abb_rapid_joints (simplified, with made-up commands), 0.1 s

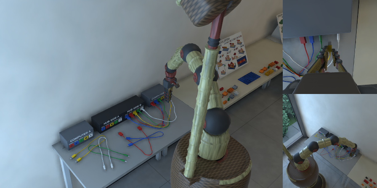R joints 24 55 24 58 -1 42 -26, 697 -292 65, 0 -1 -100, 5 -100 1, 14. Torso joints 344. Base. Camera -592 879 1423, 65 -46 -61, -57 -82 3
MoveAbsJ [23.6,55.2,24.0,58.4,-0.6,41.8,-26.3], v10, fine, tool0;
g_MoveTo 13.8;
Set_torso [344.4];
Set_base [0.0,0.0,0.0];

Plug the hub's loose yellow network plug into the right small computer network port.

MoveAbsJ [23.5,59.0,22.5,54.8,0.1,43.0,-29.2], v200, fine, tool0;
g_MoveTo 8.1;
